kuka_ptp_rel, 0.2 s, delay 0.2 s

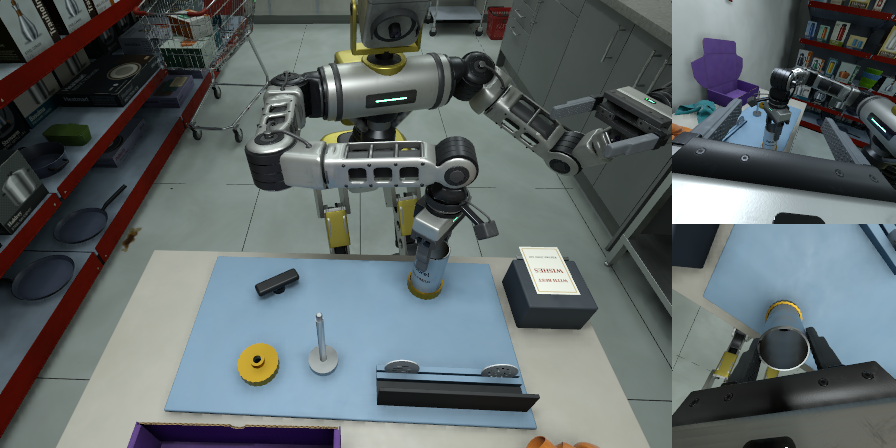R joints 97 15 -86 85 -84 96 33, 454 -17 110, 0 0 -100, 60 -80 0, 59. L joints 52 40 0 93 -55 89 -37, 435 207 332, 6 -100 -7, -100 -6 -3, 110. Torso joints 293. Base. Camera 873 -277 660, -69 13 -71, 20 98 -2

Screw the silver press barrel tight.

R: PTP_REL {A1 0.50, A2 -0.05, A3 -0.75, A4 -0.41, A5 0.80, A6 -0.53, A7 25.33}
R: GRIP(49.2)
